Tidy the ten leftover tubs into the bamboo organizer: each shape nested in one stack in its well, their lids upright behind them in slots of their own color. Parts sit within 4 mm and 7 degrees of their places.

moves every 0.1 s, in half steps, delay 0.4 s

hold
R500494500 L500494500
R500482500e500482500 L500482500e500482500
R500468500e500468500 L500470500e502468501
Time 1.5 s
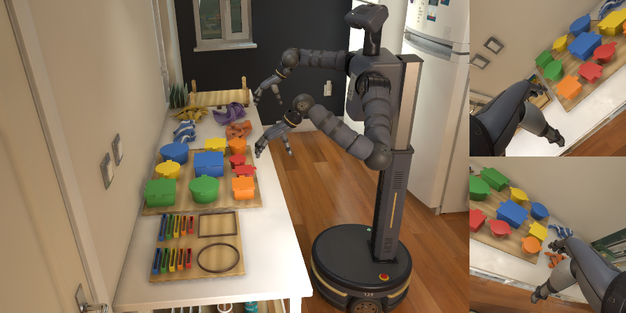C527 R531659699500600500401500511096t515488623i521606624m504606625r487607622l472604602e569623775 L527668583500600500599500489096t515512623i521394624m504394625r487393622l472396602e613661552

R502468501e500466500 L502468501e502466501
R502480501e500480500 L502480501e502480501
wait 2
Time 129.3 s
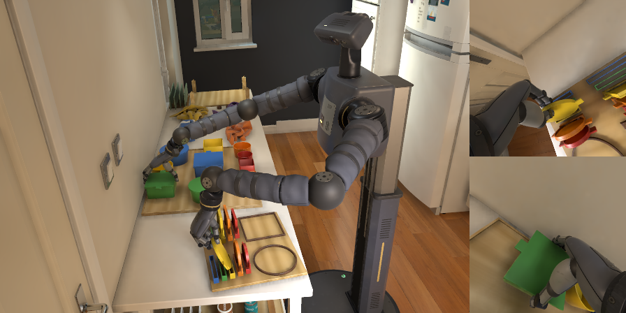C527 R409710616499600500400499494096t516483620i521615619m504611622r488613618l472607601e505649653 L473694489539592504590461522000t515460623i524448625m506448625r490457556l478458551e549633456

R497500503499502521500t499527505i499482505 L519500507495500524500
R498498506498500523500 L517502506497500518500
R499494504499500519500t500528505i499481506m500492501r500493502 L512506502498500512500
R500482504500502513500t500529505i499480506m500491501 L506510502498502506500
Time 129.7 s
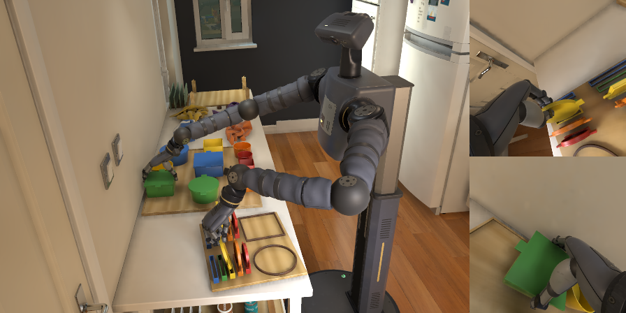C527 R408710617494600500400494494096t515481619i521614619m504610623r488612619l472606601e506650655 L479692489516599500596485524000t515460623i524448625m506448625r490457556l478458551e561632450

R501466503e504486523 L504510501500502500500
R502456501t499530505i499477507m500489502r501492503 L504510501501504496500
R502458501 L504508500502504494500
R500474500t497532504i500476507m500488502r501491503l500499501
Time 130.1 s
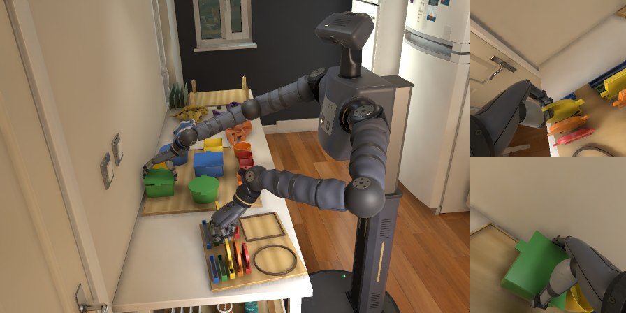C527 R408708617480598499402480494096t515483620i521614619m504611622r488612618l472606601e509653662 L482692490502600497597499524000t515460623i524448625m506448625r490457556l478458551e568632447

Ri500475507r501489503 L502500501
R500500500t496533504i500474507m500487502 L499500502
Rt496534504i499473507
Rt496535504i500472507m501486502
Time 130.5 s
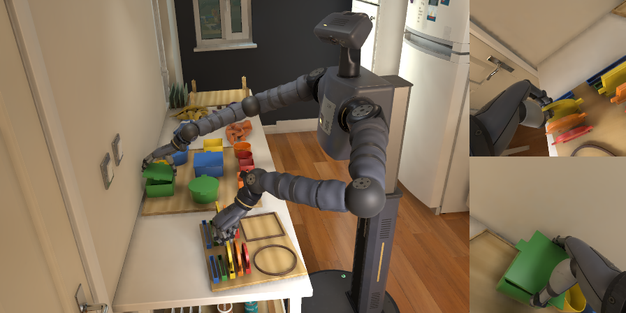C527 R408700618478597499403478495096t517483620i521615618m504611622r488613618l472606601e509650666 L483694490504600498598497522000t515460623i524448625m506448625r490457556l478458551e568632447

Rt495537504
R504498500 Lt507461476
R524488492503494503500 L502502501499498497500
R547474483504488506500 L504504501498496495500
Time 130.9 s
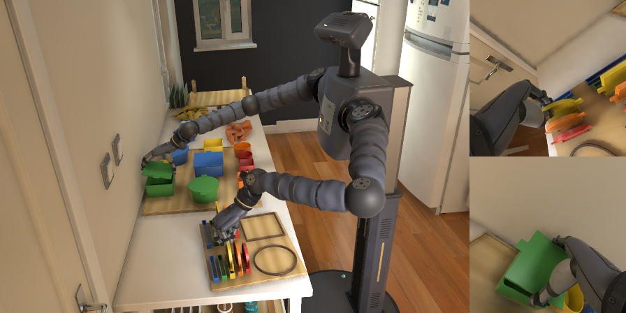C527 R408699618478597499403478495096t517483620i521615618m503611622r488613618l472605602e509649666 L483695491504600498598497522000t515460623i524448625m506448625r490457556l478458551e568632447

R567464474505484508500 L504504501500496494500
R583456467505482510500 L502504501500498494500
R590454463507480511500e525490552 L501504498
R590454463507480511500 L501504498t505470484i496516492m499516491e496494500
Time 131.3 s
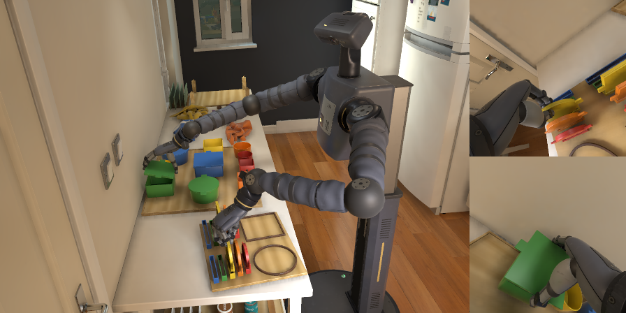C527 R412697616476597499403476492096t516483620i521615619m504611622r488613618l472605602e510649668 L483695491505600497597495523000t515460623i524448625m506448625r490457556l478458551e568632447

R588454464507480509500t495537504m500486502r501488504l500498501 L500502500t502489496i498506498m500506497
R590454465507478509500 Lt500501500i501499500m500499500
R590454465507478511500 L498500499t501502500i503498500m501498500
R590454465507478511500 L498500499t500503500i501497500m500497500
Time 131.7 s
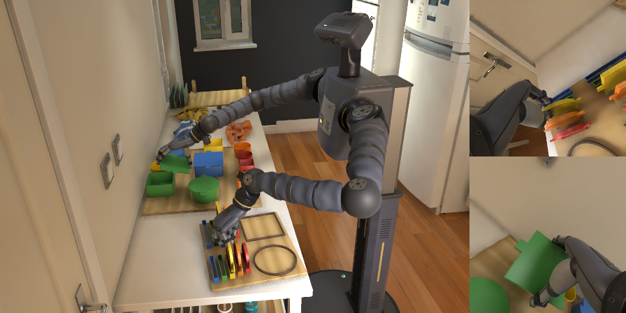C527 R429688609468595500408469478096t516483620i521615619m504611622r488613618l472605602e516649679 L484696491509600497597492524000t515460623i524448625m506448625r490457556l478458551e566633448

R589454463507480509500t495536504i499472507r501486504l500502499 Lt500503500i501496500m500496500
R588454464507480509500e501482509 L498500499t500505500i501494500m500494500r500502504l500502504
R585454466507480509500 Lt500503500r500501504l500501503
R578458469507480509500i500472507l500499500 L500498500r500502507l501502506
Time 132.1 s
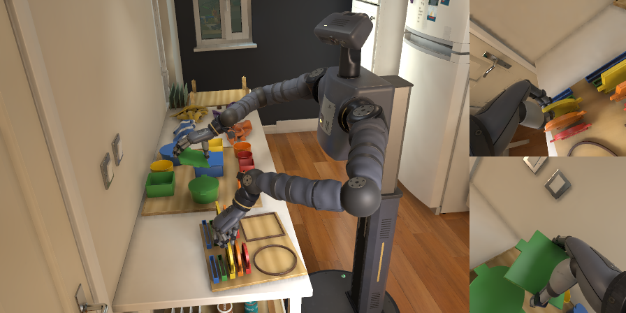C527 R448678602460592499415463462096t516483620i521615619m504611622r488613619l473603603e520647686 L483696490509600497597492524002t515463624i523446625m506446625r490457556l478458551e566632448

R562468476506484507500 L499494502
R542478484502490505500 L500490500t500501501r500500504l500500503
R521490491 L500482500r500500502l500500502
R506498496 L500472500r500500502l500500502
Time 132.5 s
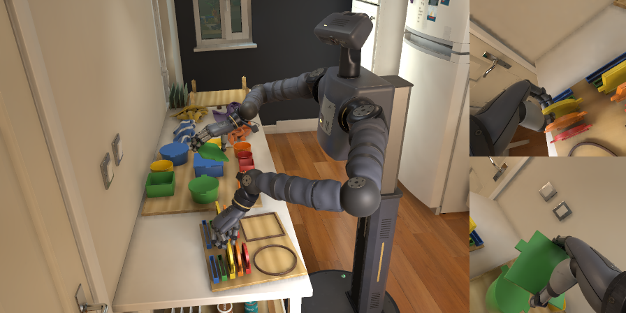C527 R467668594454588497425459448096t515483620i521614619m504611622r488613619l473605602e521644688 L483696490509600497597492524012t515467624i524440625m506440625r490459559l478460554e566632448

L499458504
L497446509503500497500t500504500i500495500m500496500r500500502
L486444531509498486500t500508500i500491500m500491500
L475450557515496478500m500492500
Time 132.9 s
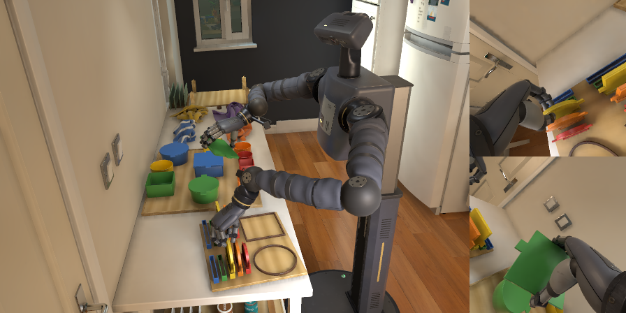C527 R475664591451587496430457443096t515482620i521614619m504611622r488613619l473605602e520644688 L483693490509600497597492524013t515468624i524440625m506439625r490459564l478460558e566632448

L466460573519496473500
L465466577520496469500
Rt497536504l499498501 L467466577520496469500
L468466575521496472500e425488553
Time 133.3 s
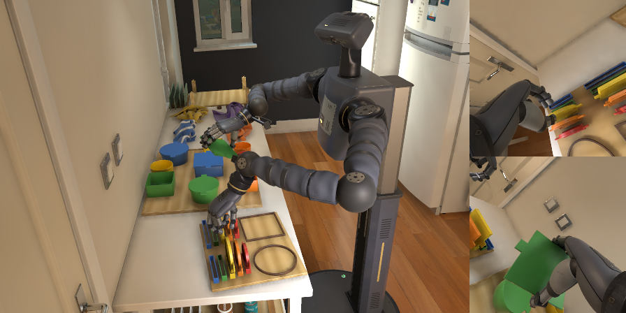C527 R475664591451587496430457443096t515482620i521614619m504611622r488613619l473605602e520644688 L481682495515599502596485524024t515473625i524434625m506434625r490459566l478461559e563629448

L468466575521496472500
L468468575519496471500
L467470577519496471500
L467470577521496472500
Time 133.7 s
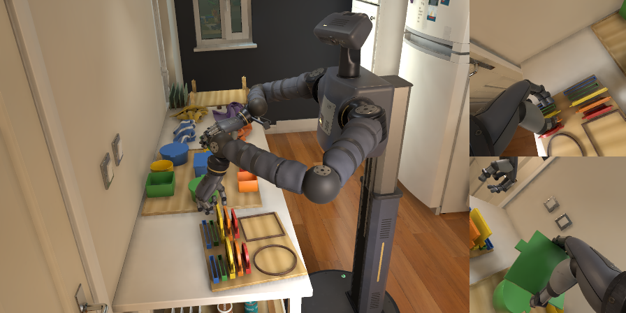C527 R474664591451587496430457443096t515482620i521614619m504611622r488613619l472604602e520644688 L475674513536592518589460523030t515476625i524431625m506431625r490459566l478461559e545629458

L470470576521496472500
L470470574519496471500
L470470576519494471500
L470470576519494473500
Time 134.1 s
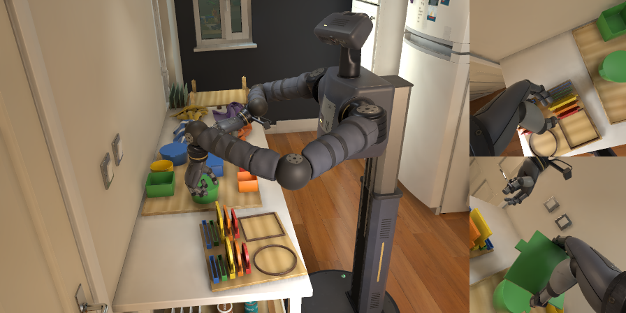C527 R474664591451587496430457443096t516483620i521614619m504611622r488613619l472604602e520644688 L468667530554577532577439518030t515476625i524431625m506431625r490459566l478461559e529627472

L470474568518496475500
L473476560517496477500
L486482561516496480500
L504490563513496481500
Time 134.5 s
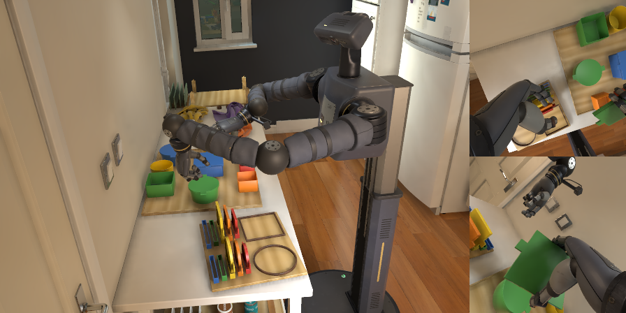C527 R474664591451587496430457443096t516483620i521614619m504611622r488613619l472604602e520644688 L462659547568558545561421509030t515476625i524431625m506431625r490459566l478461559e517625491

Rr501485504l501499501 L519500558509498486500
L528510540
L525512520e505520463
L513506505
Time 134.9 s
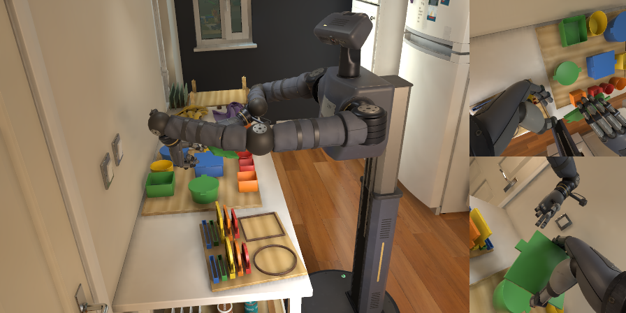C527 R474664591451587496430457443096t516483620i521615619m504611622r488613619l472604602e520644688 L458654562575539553546411500030t515476625i524431625m506431625r490459566l478461559e511621513

hold
hold
hold
hold
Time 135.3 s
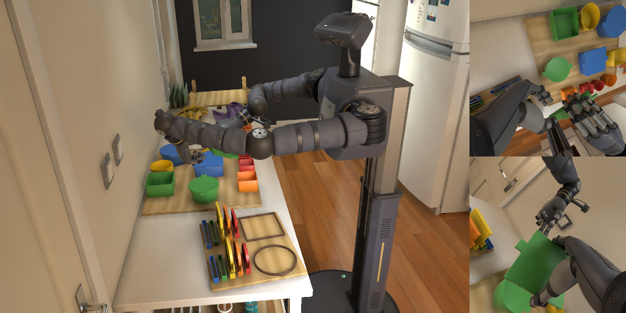C527 R474664591451587496430457443096t516483620i521614619m504611622r488613619l473604602e520644688 L463655569577535554543410497030t515476625i524431625m506431625r490459566l478461559e511625513

L513504505501498498500
L523508513
L528510517498498499500
L527508519
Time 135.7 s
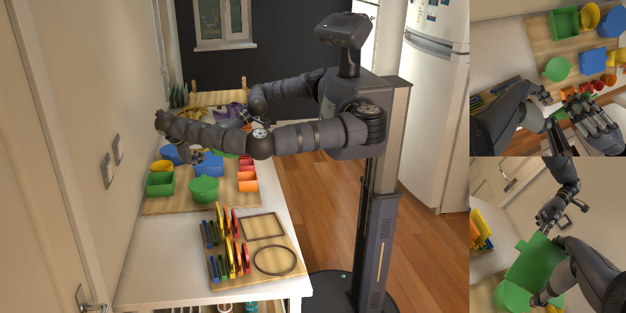C527 R474664591451587495430457443096t516483620i521614619m504611622r488613619l473604602e520644688 L463655570577535554543410498030t515476625i524431625m506431625r490459566l478461559e511625512

L525508518
L520506514
R500500500502500501500 L512504507
hold
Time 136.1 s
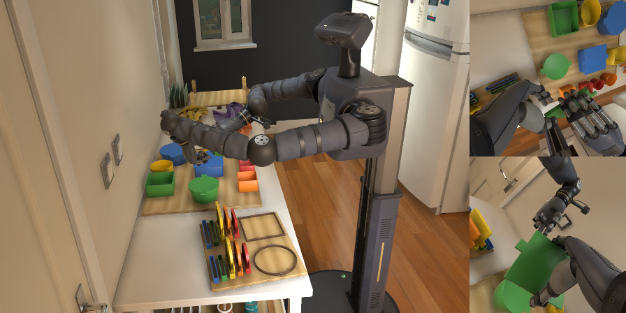C527 R474664591451587496430457443096t516483620i521615619m504611622r488613619l473604602e520644688 L468657573576534555542409499030t515476625i524431625m506431625r490459566l478461559e512628509

hold
L500500500t500495500i500503500m500504500
Lt500494500i500504500m500505500
Lt500494500i500504500
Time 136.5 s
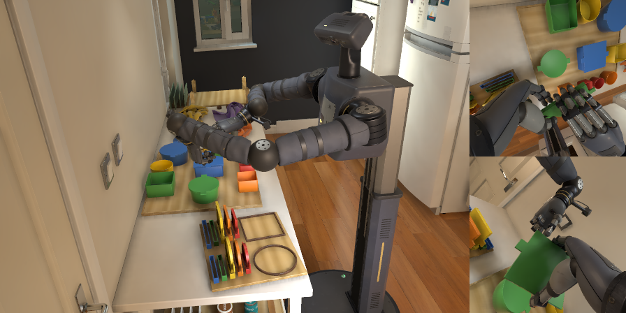C527 R474664591451587496430458443096t516483620i521615619m504611622r488613619l473604602e520644688 L471658575576534555542409499030t515476625i524431625m506431625r490459566l478461559e513631506

Lt500495500i500504500m500505500
Lt500496500i500504500m500505500
Lt500495500i500504500m500505500
Lt500495500i500504500m500505500
Lt500495500i500504500m500505500
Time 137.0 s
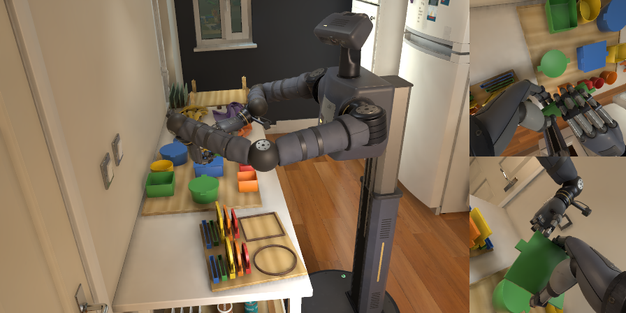C527 R474664591451587496430458443096t516483620i521615619m504611622r488613619l473604602e520644688 L471658575576534555542409499021t515470625i524434625m506435625r490459566l478461559e513631506

Lt500495500i500505500m500505500
Lt500495500i499505500m500505500
Lt500495500i499505500m500505500
Lt500499500i500505500m500500499
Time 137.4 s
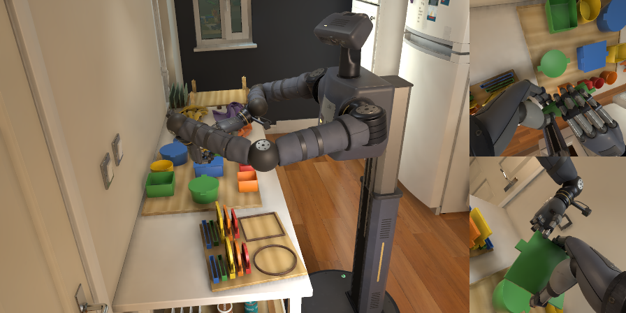C527 R474664591451587496430458443096t516483620i521615619m504611622r488613619l473604602e520644688 L471658575576534555542409499010t515465625i524439625m506441625r490459566l478461559e513631506

Lt500499499i500505500m500500499
Lt501488496i499504498m499506497r500500499
Lt503471487i497511494m499514493r500500497l501500498
Lt506458476i495519490m498520489
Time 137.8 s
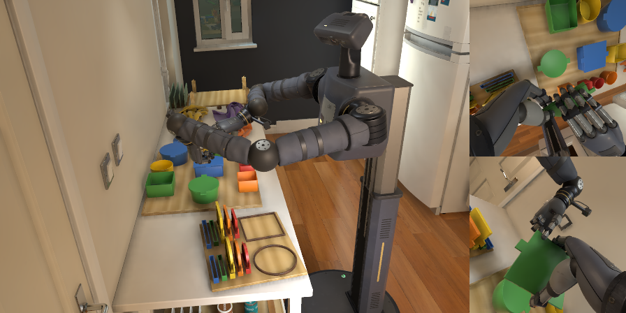C527 R474664591451587496430458443096t516483620i521614619m504611622r488613619l473604602e520644688 L471658575576534555542409499001t515461625i524444625m506445626r490459566l478461559e513631506

Lt507456472i495521489m498521487r500500497l501500497
Lr500500497
Lt507458473m497521487r500500497l500500498
Lr500500497l500500498
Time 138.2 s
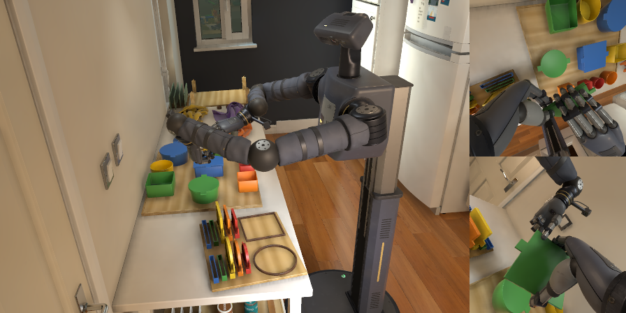C527 R474664591451587496430458443096t516483620i521615619m504611622r488613619l473604602e520644688 L471658575576534555542409499000t515460625i524446625m507446625r490459565l479461559e513631506

R502498501 Lr500500497l500500498
hold
Lr500499497l500499498
hold
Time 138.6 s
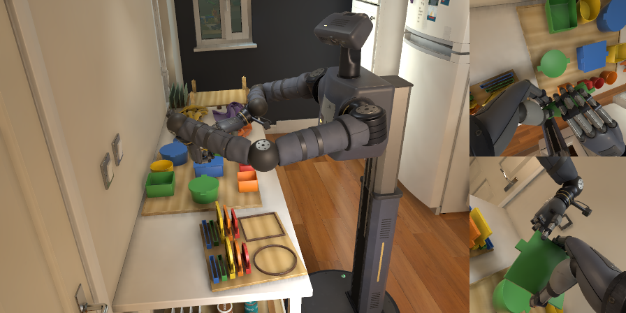C527 R474664591451587496430458443096t516483620i521615619m504611622r488613619l473604602e520644688 L471658575576534555542409499000t515458624i523447625m506447625r490460562l479460556e513631506

hold
Rt498518504i500486505m500493501r500492503l500499501 Lr499499499l500499499
Rt499500500i500500501m500500501r500500501l500499500
Rt500499499i500501499m500501499r500502499l500501499
Rt499497498i500501498m500502498r500502498 Lm497522487r500499499l500499499
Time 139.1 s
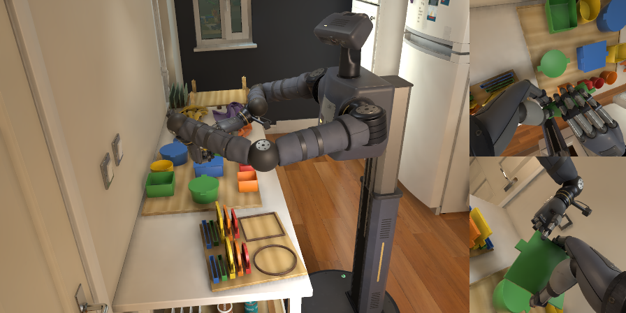C527 R475664591451587496430458443096t516483620i521615619m504611622r488613619l473604602e520644688 L471658575576534555542409499000t515458624i523447625m507447625r490459557l479459552e513631506

Rt499497498i500502498m500503497r500503497l499508495
Rt499494496i500507494m500508494r500509493l499514490
R500500500t501491494i500508494m500510493r500508494l499512491
Rt498494495i500504497m500507495r500505496l500506495
Rt499497497i500499501m500502498l499505495
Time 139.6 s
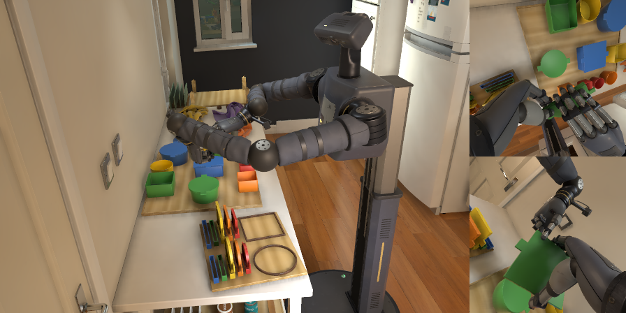C527 R474664591451587496430458443096t517480619i521617617m504613621r488615618l473602603e520644688 L471658575576534555542409499000t515458624i523447625m507447625r490458557l478458551e513631506

hold
Rm500499501
hold
hold
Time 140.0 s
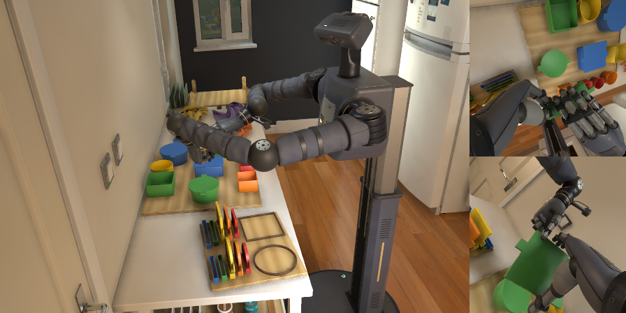C527 R474664591451587496430458443096t516471614i521625611m504623614r487623611l472615594e520644688 L471658575576534555542409499000t515458624i523446625m507447625r490458556l478458551e513631506

hold
R506492500
R515476501
R516470502499502497500 L492504493497500503500
R512478502497508497500 L477514481495500507500
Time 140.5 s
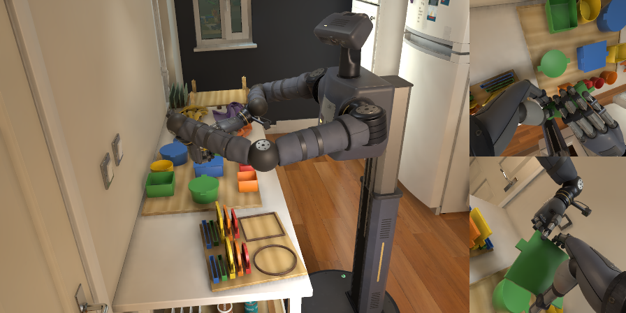C527 R474664591451587496430458443096t515471613i521622613m504622615r487623611l471619590e520644688 L471658575576534555542409499000t515458624i523446625m507447625r490458556l478458551e513631506

R504494501498514495500t500501501i500499501e486494486 L467514462491504514500
R497506501496518492500t500505503i500497502m500498501 L465506440485508522500
R490514503495522490500t500508504i500495502 L467496424483508530500
R486524503495522490500t500498499i500501499m500501499 L471492419480508531500
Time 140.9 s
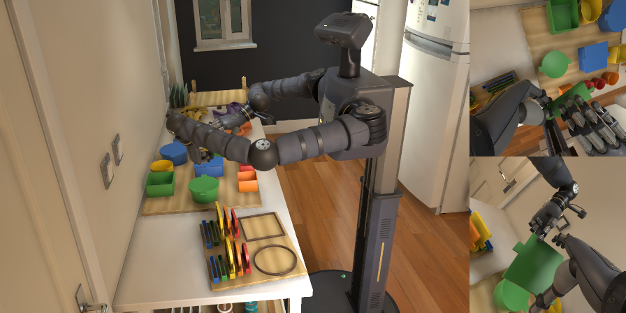C527 R477659592452587496429458444096t515471613i521622613m504622615r487623611l471619590e519642688 L470659574576536554543410500000t515458624i523446625m507447625r490458556l478458551e513631506

R484530503495522492500 L472494419480510531500
R484532503495524492500 L474498422481510529500
R483530504495524490500t500498499 L475510429481510527500e513486460
R482532504495524490500 L478524438485508524500t506459474m497522486r500499500e514496463
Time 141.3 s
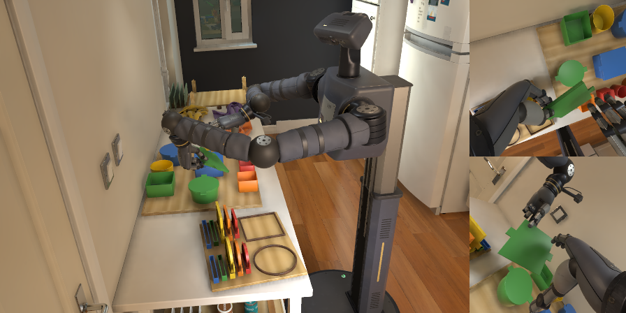C527 R476661593457590500419461456096t515477616i521618615m504621616r487623611l471619590e517642684 L462661560570555546559419507000t515458624i523446625m507447625r490457556l478458551e513627503

R482530504495524492500 L483538447489506519500e515508465
R483530504495522492500 L489548449490504515500
R482534504495524490500 L495554449493504512500
R476538506494530487500 L504554450
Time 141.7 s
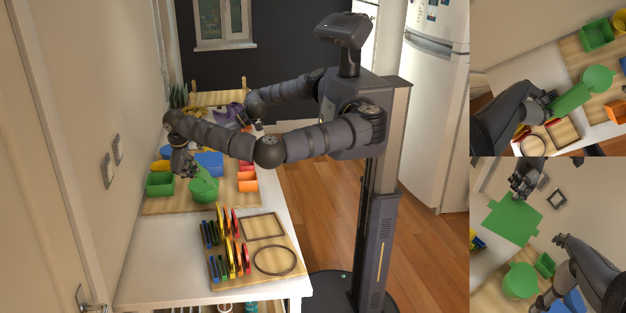C527 R473668593464593503410466473096t515471613i521622613m504623614r487623611l471619590e515647679 L456663543559574531575435513000t515458624i523446625m507447625r490457556l478458551e516623494

R476542506492532486500 L511556453499500502500
R476544506492532486500e497518473 L512554455
R474544505494534487500e494516470 L513548460
R476544506494534487500e496518471 L510538467
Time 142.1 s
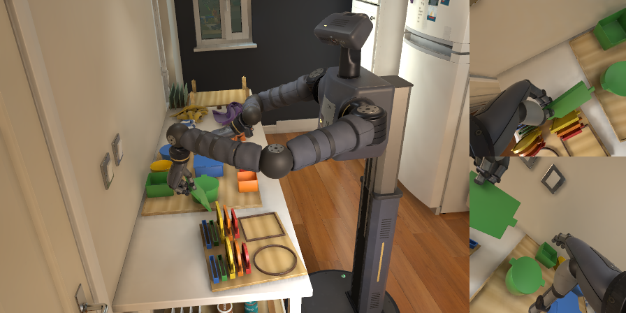C527 R469676594472596505404473492096t515471613i521622613m504623614r487623611l471619590e514651674 L454674532552582525582444514000t515458624i523446625m507447625r490457556l478458551e520626486

R476544508492532488500 L506526479
R474544507492532488500 L502512490
R476544508492532486500 L501502498
R476540508494530487500
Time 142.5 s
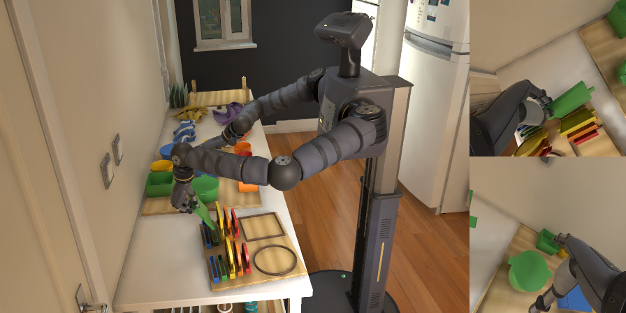C527 R463686596484599506403483518096t515471613i521622613m504623614r487623611l471619590e513656668 L456685522551582525582444514000t515458624i523446625m507447625r490457556l478458551e524632480

R481534506495526490500
R486526503496520492500
R492514504497512497500
hold
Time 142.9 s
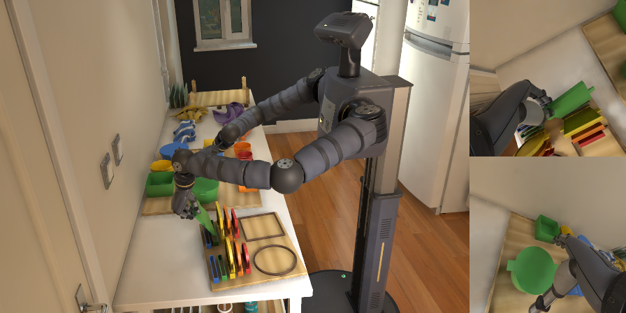C527 R458695597495600502409494541096t515471613i521622613m504623614r487623611l471619590e513660661 L457687520551582525582445514000t515458624i523446625m507447625r490457556l478458551e526633478

R499500502
R500500500500500500500
hold
R500506500 L500498500499502502500
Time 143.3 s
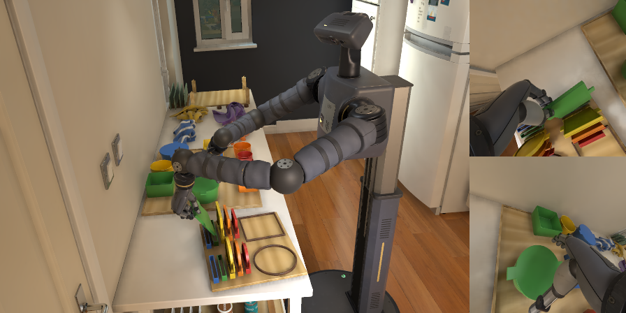C527 R456700598500600500415500553096t515471613i521622613m504623614r487623611l471619590e513663657 L457687520551582525582444514000t515458624i523446625m507447625r490457556l478458551e526633478

R500520500 L502498501500506504500
R500532500 L504502501502506505500
R500534500 L506510502
R500530500500502500500 L508514501t506459475i496520490m497523485
R500528500e503504499 L508514501
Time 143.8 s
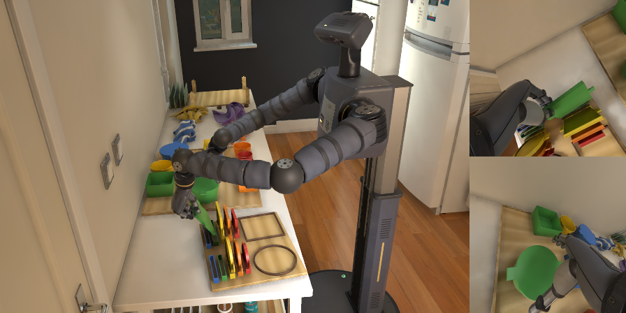C527 R456701598500600500415500553096t515471613i521622613m504623614r487623611l471619590e513663657 L457687520551582524582445514000t515458624i523446625m507447625r490457556l478458551e526633478

R502520501 L508512501
R502508501 L506510502
Rt500506504i500493505m500492506r500491506l501495505 L506508502i497521489
R500500500t500512507i500490507m500488508r500488508l501491508
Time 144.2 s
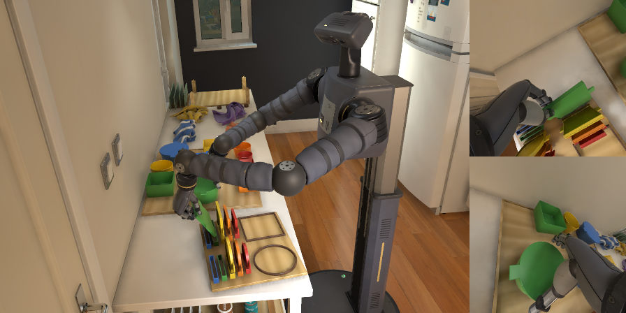C527 R456708598500600500415500553096t515471613i521622613m504623614r487623611l471619590e515666656 L458689521550583523584447511000t515458624i523446625m507447625r490457556l478458551e527634477

Rt500510506i500489507m500488508r500488508l501490508 L503504499
Rt500505502i499498501m500500499r500498501l500496503
Rt501520507i499490503m500498498
Rt502537510i499482505m500493499r500503498
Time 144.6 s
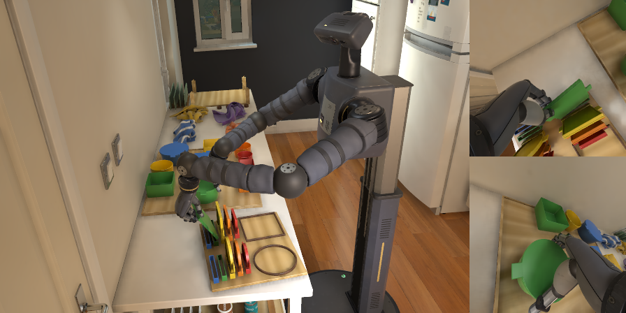C527 R456710598500600500416500554096t515472614i521621614m504622615r487621612l471618591e515666656 L459691521550583524584447511000t515458624i522446625m506448625r490457556l478458551e528635476

Rt502541509i499478506m500490501r500495502
Rt502541508i499474508m501485504l500499501
Rt501541506l500497502
Ri499474508m501485504r501495502
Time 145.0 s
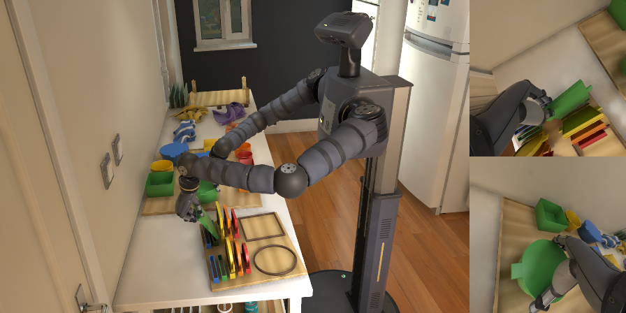C527 R456710598500600500415500553096t515476616i521618617m504616619r487613618l472610598e515666656 L459691521550584524584447511000t515459624i523446625m506448625r490457556l478458551e528636476

hold
hold
R486502493500510500500t499539507i499473508m501485503r501494502 L500500504500508500500t504459475
R471502487500520500500 L497496507499516502500
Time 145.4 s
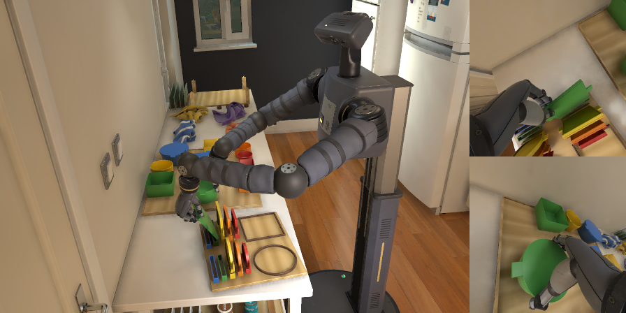C527 R456710598500600500415500553096t516480618i522617617m503615620r487612618l472610598e515666656 L459691521550584524584447511000t515459624i523446625m506448625r490457556l478458551e528636476

R458502480500528500500 L494498504499512508500
R451504477500534500500t498540506 L494500500497506514500
R449506477500536500500 L498502499495502519500
R451506477500536500500 L503500499495502526500
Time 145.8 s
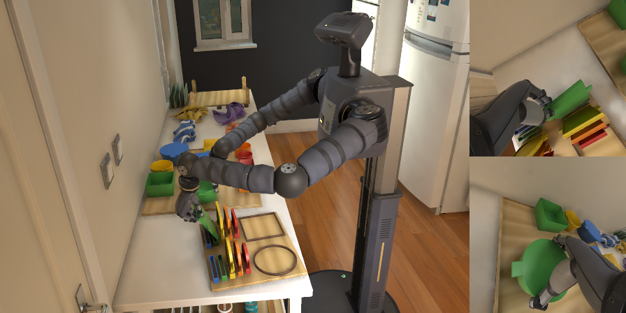C527 R455710598500600500417500556096t517481618i522617617m503615620r487612618l472608599e514666655 L459691521550584522584447509000t515459624i523446625m506448625r490457556l478458551e528636476

R456506480500532500500 L511496500495500530500e538496456
R463506480498526499500 L520494499496498533500
R477506481498516499500 L526494499498496533500
R491506479496508499500t500539506i498474507 L530494500499496532500
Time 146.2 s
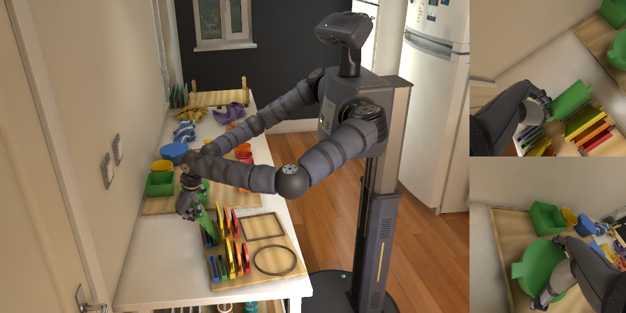C527 R445710593500600500433500574096t515480618i522616617m503614620r487612619l472608599e511663639 L458691521543589517589455505000t515459624i523446625m506448625r490457556l478458551e529636474

R497504486490502498500 L533498502496496528500
R498500493483498500500 L531500503493496525500
R498498495479498499500t502536506i498472508m502483503r501492503 L528504500493494519500
R498498495477500498500 L525506496491494514500
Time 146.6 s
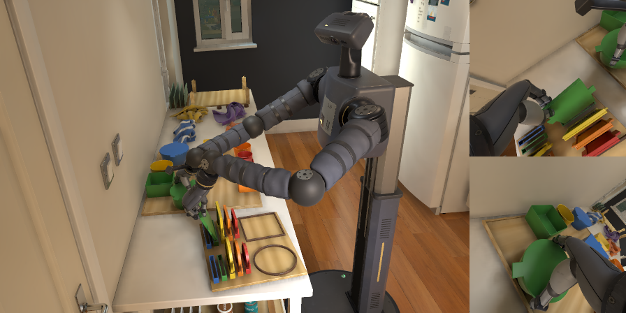C527 R438710589500600500448499585096t515481618i522616617m503614620r487612619l472608599e508658624 L462690521521597515597478507000t515458624i523446625m506448625r490457556l478458551e538636465

R499496497475500497500 L515504495490494503500
R499492497477498498500 L506502496489496494500
R498480499e495496526 L499502504484498492500
R499464502493500497500 L498504512481500493500e465492525
